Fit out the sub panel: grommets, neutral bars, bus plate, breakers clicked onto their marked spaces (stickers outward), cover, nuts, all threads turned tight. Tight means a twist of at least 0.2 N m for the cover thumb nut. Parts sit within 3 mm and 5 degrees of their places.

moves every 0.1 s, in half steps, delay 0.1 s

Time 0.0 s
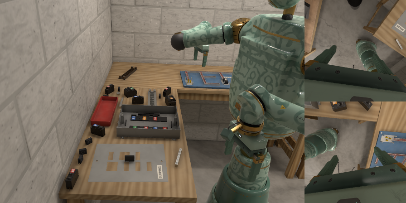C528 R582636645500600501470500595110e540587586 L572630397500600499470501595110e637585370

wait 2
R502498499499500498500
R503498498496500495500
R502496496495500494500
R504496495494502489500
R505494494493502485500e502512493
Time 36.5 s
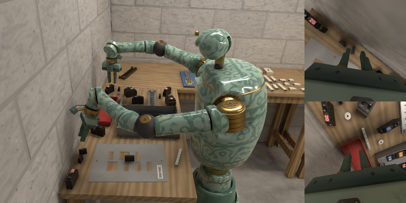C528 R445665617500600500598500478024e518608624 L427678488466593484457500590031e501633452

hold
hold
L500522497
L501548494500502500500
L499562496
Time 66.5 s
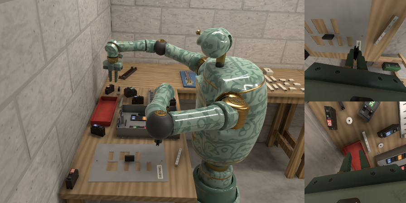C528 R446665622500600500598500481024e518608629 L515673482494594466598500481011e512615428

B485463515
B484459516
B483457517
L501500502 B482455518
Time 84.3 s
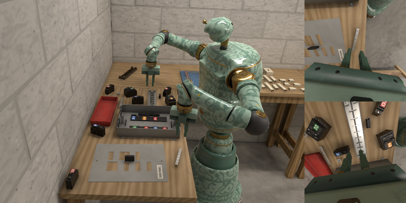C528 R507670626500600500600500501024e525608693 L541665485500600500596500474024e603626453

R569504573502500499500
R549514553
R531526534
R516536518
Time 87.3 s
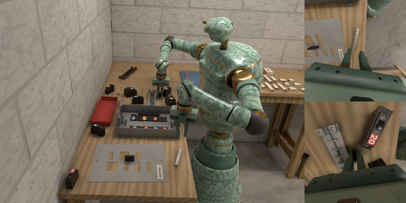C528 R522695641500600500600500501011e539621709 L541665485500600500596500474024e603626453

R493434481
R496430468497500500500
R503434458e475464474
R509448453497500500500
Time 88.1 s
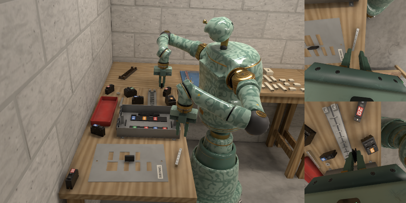C528 R525671622500600498600500501011e527610696 L541665485500600500596500474024e603626453

R555494384490498497500
R556498386490498497500
R552498397492500499500
R542498414492500499500
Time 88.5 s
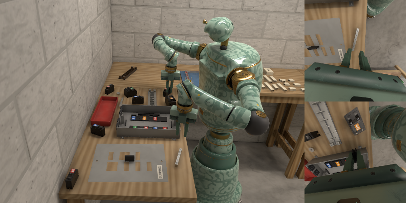C528 R535669598500600493600500502011e514610671 L541665485500600500596500474024e603626453

R532500430
R523500439494500499500
R520510447494500499500
R517528457
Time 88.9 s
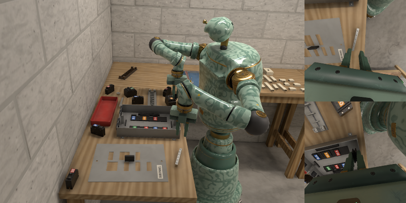C528 R543669581501599489600499502011e511611653 L541665485500600500596500474024e603626453

R514544472496500501500
R511550489
R507542499
R502524503
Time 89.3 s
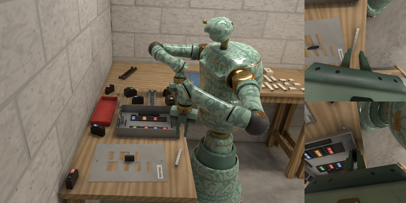C528 R546677575501599486600499502011e511617646 L541665485500600500596500474024e603626453

R501510502
hold
R500502500
hold
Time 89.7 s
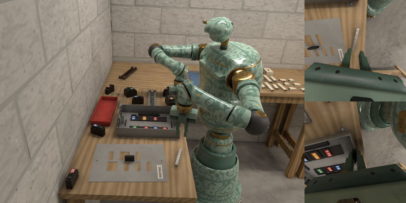C528 R546681575501599486600500502011e510620646 L541665485500600500596500474024e603626453

hold
R501498502
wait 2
R500500500
R500504500503500500500
R500508497
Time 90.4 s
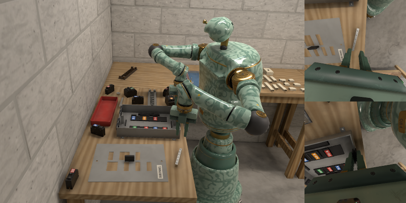C528 R546681575501599486600500502011e511620646 L541665485500600500596500474024e603626453

R500510497503500500500
R500510500
R500508503
R501508504
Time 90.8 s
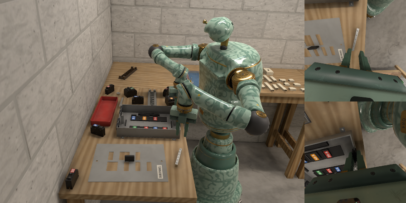C528 R546683574501599488600500502011e511620644 L541665485500600500596500474024e603626453

R502508506
R501508507
R501510504504500499500
R501512504510500500500
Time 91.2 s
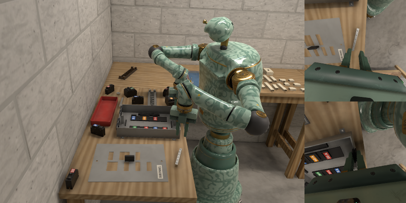C528 R546685575501599487600500502011e511621645 L541665485500600500596500474024e603626453

R500514503514500502500
R501514502513500500500
R501512502510500500500
R501510502508500501500
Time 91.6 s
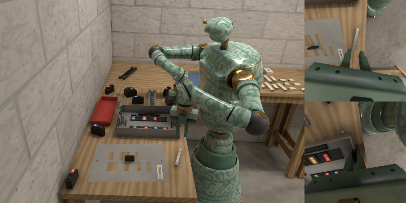C528 R546687575500600495600500502011e511621640 L541665485500600500596500474024e603626453

R501510502508500501500
R501512502507500499500
R500512500
R500510500
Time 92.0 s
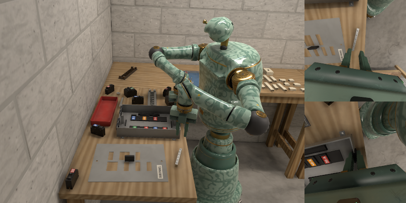C528 R546690575500600502600500502011e511621637 L541665485500600500596500473024e603626453

hold
hold
hold
R500500500
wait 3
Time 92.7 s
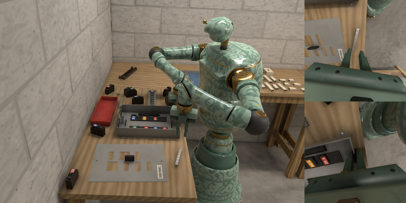C528 R546691575501600502600499502011e511622636 L541665485500600500596500474024e603626453

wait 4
R500500500500500500513 L500524500500500500507
R501502502 L500550500
R503502500 L500558500
R502494499 L500554500
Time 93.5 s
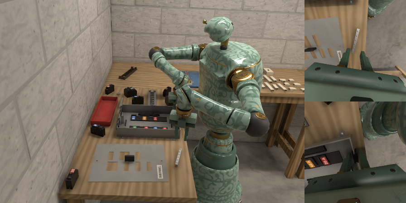C528 R546691575501600502600499502024e511622637 L541672485500600500596500474031e604628453

R500472500 L500536500
R498448501 L501516502
R494420505 L501504502
R482400509
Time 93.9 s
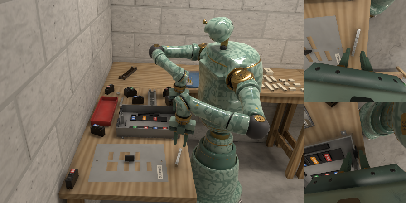C528 R545683575500600502600500502024e511618637 L540679485500600500596500474031e604630454

R454400523 L500500500
R427416534500502500500
R405444543
R391470549500502500500
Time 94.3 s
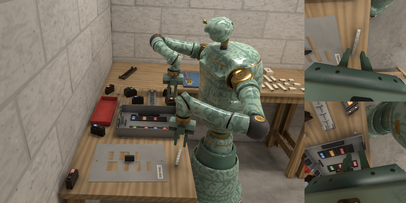C528 R533663580500600501600500501024e512605647 L540679485500600500596500473031e605631454

R386488553
R385498554501502502500
R384500552500504503500
R384500552
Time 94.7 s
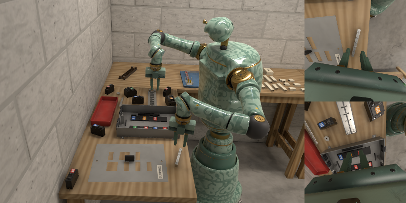C528 R508661592501600501600499499024e514601662 L540679485500600500596500474031e605631454

R384502552
R384502552501502502500
R382500553500504503500
R384500552
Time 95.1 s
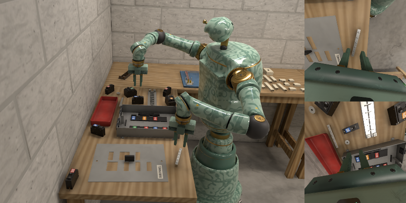C528 R483661603501600501600499498024e515602668 L540679485500600500596500474031e605631454

R397502547501502502500
R414504539501502502500
R442516527
R468528514
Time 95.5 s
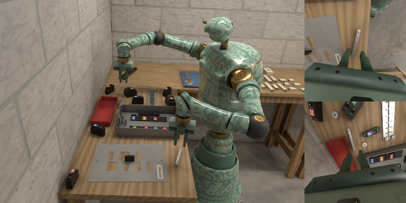C528 R462661612501600500600499496024e514603664 L540679485500600500596500474031e605631454

R485522507
hold
hold
hold
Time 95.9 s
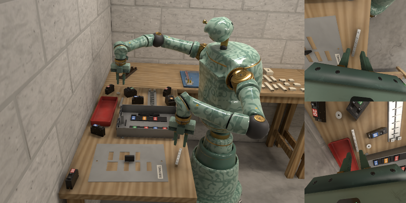C528 R459665614500600500600500496024e513605662 L540679485500600500596500473031e604631454

L503522500500500503500
L503546500
L503560500501500504500
L501566502501500504500
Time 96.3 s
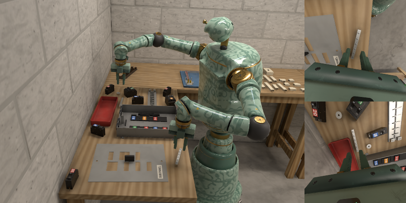C528 R460665614500600500600500496024e513605662 L541686485499600500596501474031e606632454

L501556502
L501540502
L501520502
hold
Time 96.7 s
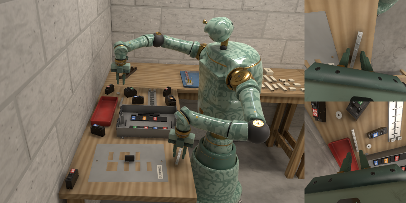C528 R459665614500600500600500496024e513605662 L541697485498600500596502473031e607636454

hold
L502498499500500500469
hold
hold
L501500502
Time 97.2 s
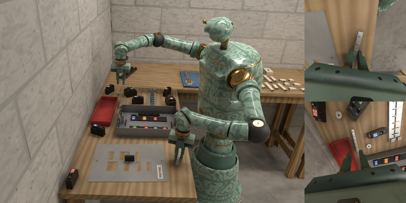C528 R460665614500600500600500496024e513605662 L541697485498600500596502473011e607636454

L501496502
L501476502
L498452501498502501500
L493424508500506500500
